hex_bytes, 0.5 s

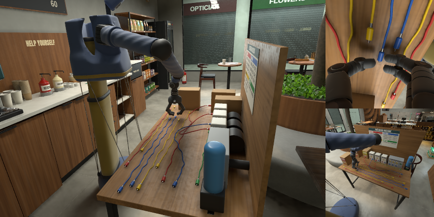R 76 608 1539, 1 100 6, -99 1 14, 19, tips 0 -21 158, 15 20 160, -15 20 160. Base. Camera 637, -2 34 94, 100 5 0

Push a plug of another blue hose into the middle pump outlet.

83380F9228108047D8DFF800800800800800800800800800800800800
